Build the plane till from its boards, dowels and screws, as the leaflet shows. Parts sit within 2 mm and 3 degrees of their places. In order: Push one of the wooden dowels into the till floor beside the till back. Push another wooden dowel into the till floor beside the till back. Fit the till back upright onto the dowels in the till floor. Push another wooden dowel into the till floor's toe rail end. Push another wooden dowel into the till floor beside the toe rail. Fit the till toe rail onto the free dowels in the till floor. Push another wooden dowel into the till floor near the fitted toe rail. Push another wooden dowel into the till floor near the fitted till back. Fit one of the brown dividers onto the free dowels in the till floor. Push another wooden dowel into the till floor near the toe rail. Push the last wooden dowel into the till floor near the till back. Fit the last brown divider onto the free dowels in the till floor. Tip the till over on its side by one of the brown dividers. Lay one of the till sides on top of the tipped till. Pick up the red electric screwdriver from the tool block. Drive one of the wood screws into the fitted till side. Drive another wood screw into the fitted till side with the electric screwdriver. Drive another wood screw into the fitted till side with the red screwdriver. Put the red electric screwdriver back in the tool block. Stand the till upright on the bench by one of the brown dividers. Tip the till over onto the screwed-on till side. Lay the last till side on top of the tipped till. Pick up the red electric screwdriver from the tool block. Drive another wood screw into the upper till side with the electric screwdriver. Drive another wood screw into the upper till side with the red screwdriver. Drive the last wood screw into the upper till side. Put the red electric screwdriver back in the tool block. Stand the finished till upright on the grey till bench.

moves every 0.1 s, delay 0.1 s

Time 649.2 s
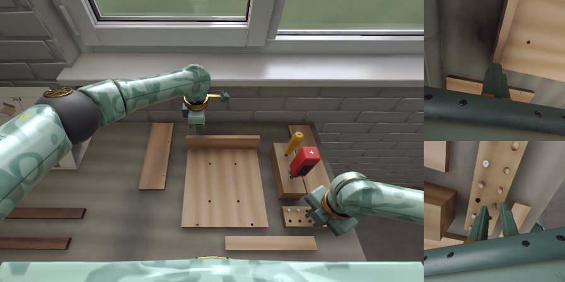C555 R575655288500600500550500413020e631566255 L490636356501600500501500400000e440562307 E500555

R500505500
hold
R500500500
hold
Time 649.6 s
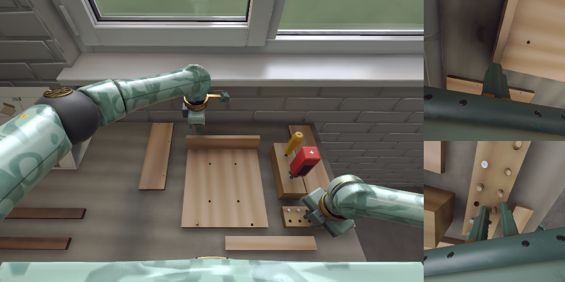C555 R576658288500600501550500413020e630567255 L490636357501600500501500400000e440562307 E500555

R500499499500500500480
hold
hold
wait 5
R500497500
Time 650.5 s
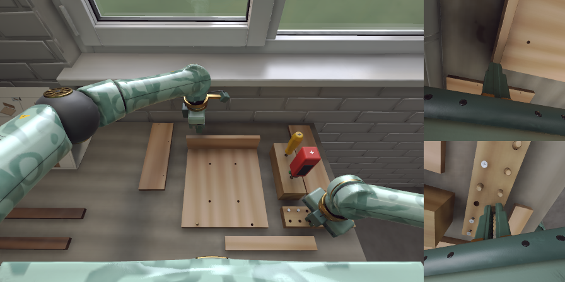C555 R576658287500600501550500413006e630567255 L490636357501600500501500400000e440562307 E500555

R500493500
R500486500
R499481500500500501500
R496477500500499501500
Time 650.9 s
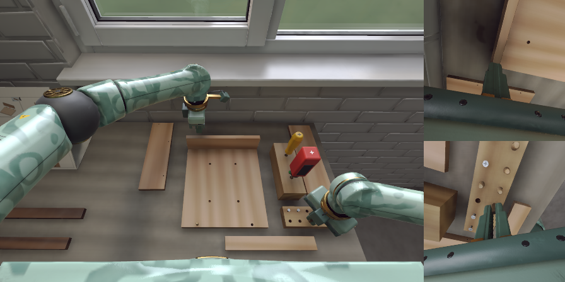C555 R576654288500600501550500413006e631566254 L490636356501600500501500400000e440562307 E500555

R490476499500497500500
R478479499500492500500
R466484498500488500500
R455489498500485500500
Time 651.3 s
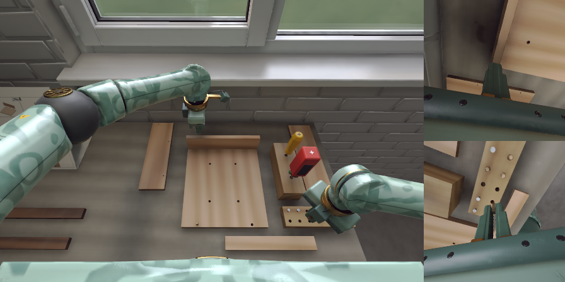C555 R569645287499600501556501417006e632564256 L490636357501600500501500400000e440562307 E500555

R448494498500483500500
R444500498500481500500
R444506497500481500500
R449513498500483500500
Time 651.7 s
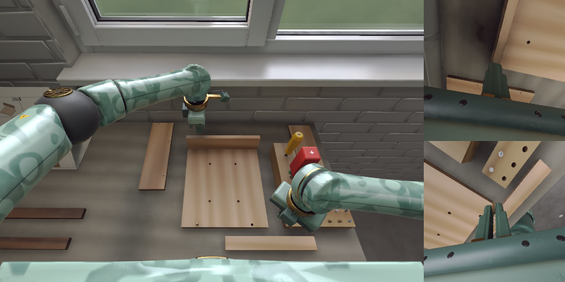C555 R544644286500600501578501437006e615579271 L490636356501600500501500400000e440562307 E500555

R458517498500486500500
R474516498500491501500
R487513499501495501500
R496507499
